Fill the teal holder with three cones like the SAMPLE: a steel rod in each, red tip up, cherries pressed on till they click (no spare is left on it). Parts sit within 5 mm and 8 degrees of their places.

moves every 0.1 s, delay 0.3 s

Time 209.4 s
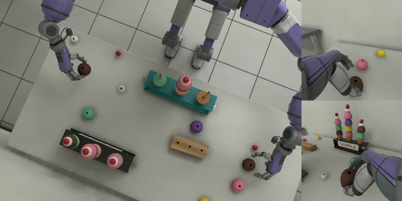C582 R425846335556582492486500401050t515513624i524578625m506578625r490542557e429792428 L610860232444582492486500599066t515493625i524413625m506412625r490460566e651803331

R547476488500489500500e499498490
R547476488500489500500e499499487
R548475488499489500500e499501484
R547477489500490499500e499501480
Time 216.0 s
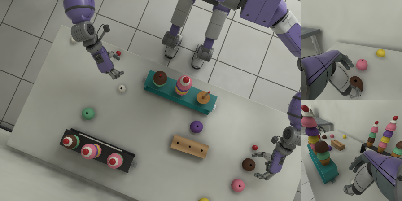C582 R460837338544589505513499401047t515516624i523578626m506578626r490540566e429787430 L610860232443582492486500599066t515493625i524413625m506412625r490460566e651803331

R457518531500511506500e508484522
R457518531501511506500e508488519
R456517531501511506500
R456518531501511507500
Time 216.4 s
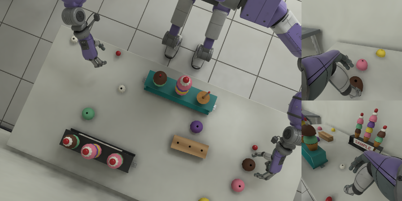C582 R442845351537593499498500400045t515516624i523577626m506577626r490540566e433778444 L610860232443582492486500599066t515493625i524413625m506412625r490460566e651803331

R457518530501511507500
R457518530502511506500
R458517530502510506500
R458517530502510506500
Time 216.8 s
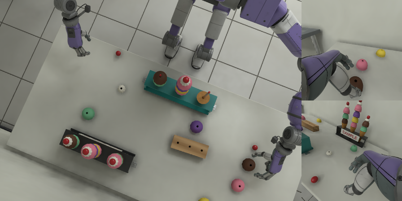C582 R424852364528596495482500402045t515516624i523577626m506577626r490540566e436773451 L610861232443582492486500599066t515493625i524413625m506412625r490460566e651803331

R464515525501509505500
R470512520501508504500
R483507511501504503500
hold
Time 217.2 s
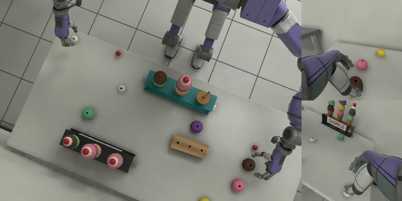C582 R406860376520598494468500405045t515516624i523577626m506577626r490540566e437772454 L610860232443582492486500599066t515493625i524413625m506412625r490460566e651803331

hold
hold
R504510499
R507521498
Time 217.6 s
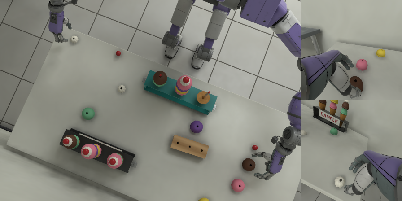C582 R400862380516598493463500407045t515516624i523577626m506577626r490540566e437773454 L610861232443582492486500599066t515493625i524413625m506412625r490460566e651803331

R508524496
R507522497
R506519498
R505516498
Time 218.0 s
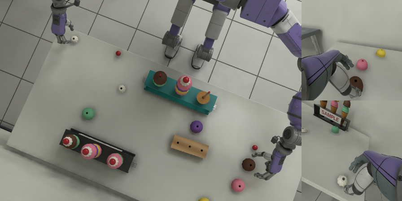C582 R402867380516598493463500407045t515516624i523577626m506577626r490540566e437775453 L610860232444582492486500599066t515493625i524413625m506412625r490460566e651803331

R503509499
hold
hold
R500501500t500503500i500497500m500497500
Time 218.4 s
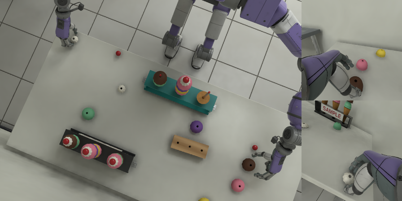C582 R404875378516598493463500407045t515516624i523577626m506577625r490540566e435778450 L610860232444582492486500599066t515493625i524413625m506412625r490460566e651803331

Rt500505500i500495500m500495500
Ri500494500
Rt500504500i500494500m500495500
Rt500504500i500494500m500495500
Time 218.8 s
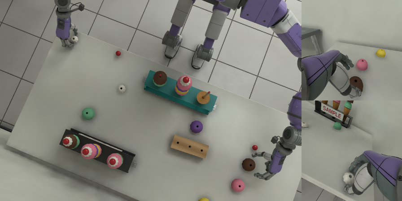C582 R404875378516599493463500407043t515518624i523575626m506576625r490540566e435778450 L610860232443582492486500599066t515493625i524413625m506412625r490460566e651803331

Rt500504500i500494500m500495500
Rt500504500i500494500m500495500
Rt500499500i500499499m500496500
Ri500500499m500496500
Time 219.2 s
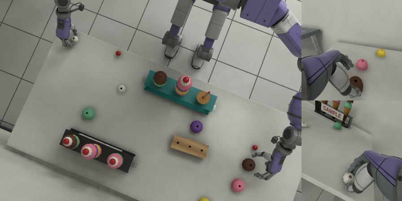C582 R404875378516599493463500407031t515523624i523568626m506570625r490540566e435778450 L610860232443582492486500599066t515493625i524413625m506412625r490460566e651803331

Rt501503499i500496499m501500500
Rt501509498i500494499m500499499r500500499
Rt501511498r500500497
R501498500m500498499
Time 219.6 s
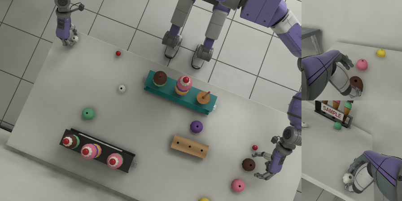C582 R404875378516599493463500407030t515521625i524567625m506566625r490540566e435778450 L610860232443582492486500599066t515493625i524413625m506412625r490460566e651803331

R501485499t501509499i499495499r500500497
R504470497500499500500t501508499i499494499r500500497
R515463490500494500500
R528465482500489500500r500500497
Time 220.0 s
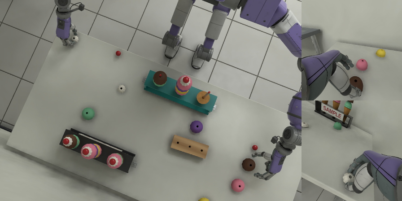C582 R405874379516598494463500407027t515524624i524566625m506566625r490540563e435778450 L610861232444582492486500599066t515493625i524413625m506412625r490460566e651803331

R538470475500485500500
R542474473500484499500
R545476471500483499500r500501498
R544477472500483500500
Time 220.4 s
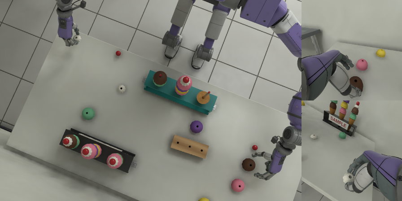C582 R412860373516599495473500404027t515524624i524565626m506566625r490540560e437771453 L610860232444582492486500599066t515493625i524413625m506412625r490460566e651803331

R545476471500482500500
R545476471500482499500
R545476471500483499500
R544477471500483499500
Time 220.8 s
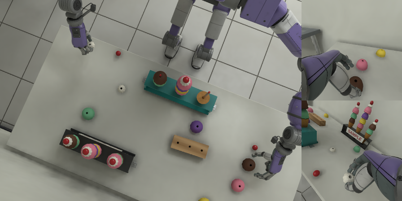C582 R431850362516599500497500400027t515524624i524565626m506566625r490541558e437770451 L610860232444582492486500599066t515493625i524413625m506412625r490460566e651803331

R544477472500483499500
R546476471500482499500
R546476471500483500500
R544477472500483500500e493526454
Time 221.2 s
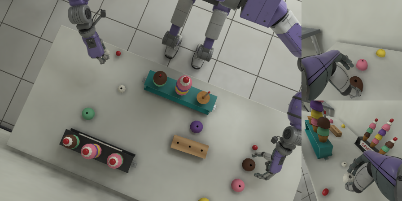C582 R449840350517598504522500402027t515524624i524565626m506566625r490541557e433776445 L610860232444582492486500599066t515493625i524413625m506412625r490460566e651803331

R544477472500483499500
R545476471499482499500
R546476472499483500500
R545476472500483500500
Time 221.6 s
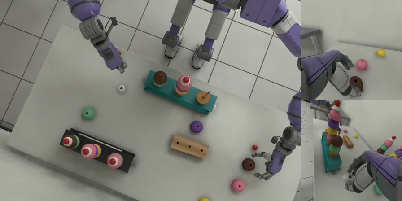C582 R467830338515598508546501411027t515524624i524565626m506566625r490541557e429787429 L609861232444582492486500599066t515493625i524413625m506412625r490460566e651803331

R545476472500483500500e514504436
R543478472500483500500e517498440
R539480476500486500500
R531484482500489499500
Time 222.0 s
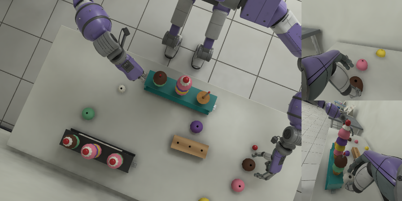C582 R486820326513598512566500425027t515524624i524565626m506566625r490541557e430795403 L610860232444582492486500599066t515493625i524413625m506412625r490460566e651803331

R517490490499494499500
R506497496t502508498i498493498m500499500r500501500
hold
R500500500500500500500
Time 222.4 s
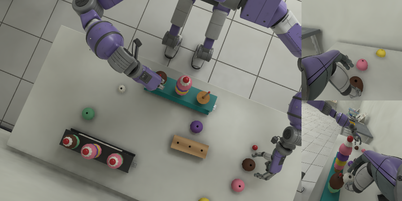C582 R501812317511598514580500439027t515524624i524565626m506566625r490541557e437793381 L610861232444582492486500599066t515493625i524413625m506412625r490460566e651803331

hold
R500500500
R500501501
R504501505
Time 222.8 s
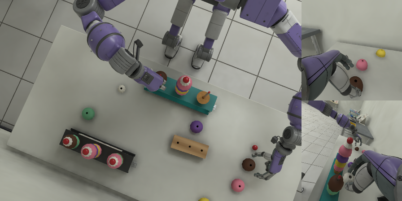C582 R501812316511598514580500440027t515524624i524565626m506566625r490542557e438793380 L610860232444582492486500599066t515493625i524413625m506412625r490460566e651803331

R509501510
R511501512
R510502511
R506503507
R502505503
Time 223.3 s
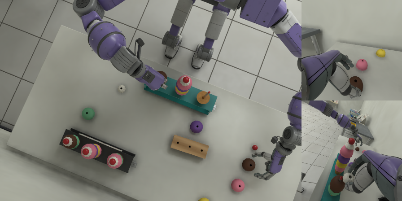C582 R503812318511598514580500440027t515524624i524565626m506566625r490542557e438794380 L610860232443582492486500599066t515493625i524413625m506412625r490460566e651803331

R500506500
R500506500
R500506500
R500505500
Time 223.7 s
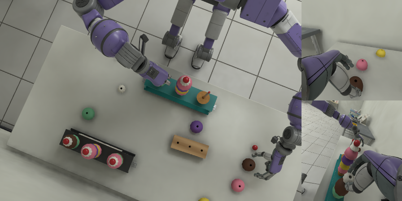C582 R506814322511598514580500440027t515524624i524565626m506566625r490542557e438794381 L610860232443582492486500599066t515493625i524413625m506412625r490460566e651803331

hold
R500501500
hold
hold
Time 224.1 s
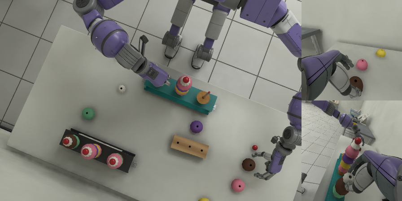C582 R506816322511598514580500440027t515524624i524565626m506566625r490542557e438796382 L610860232443582492486500599066t515493625i524413625m506412625r490460566e651803331

R500507501
R501513501
R501514501
R500511500t501506499i500495499
Rt500502500i500498500m500499500
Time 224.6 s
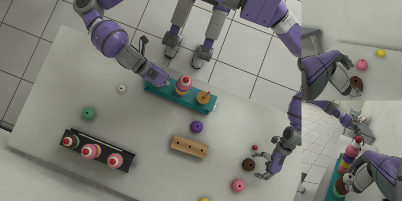C582 R506818322511598514580500440027t515524624i524565626m506566625r490542557e438796382 L610860232443582492486500599066t515493625i524413625m506412625r490460566e651803331

Rt500499500i500501500m500501500
Rt500499500i499501500m500502500
R500501500t500498500i499502500m500503500
Rt500498500i500503500m500503500
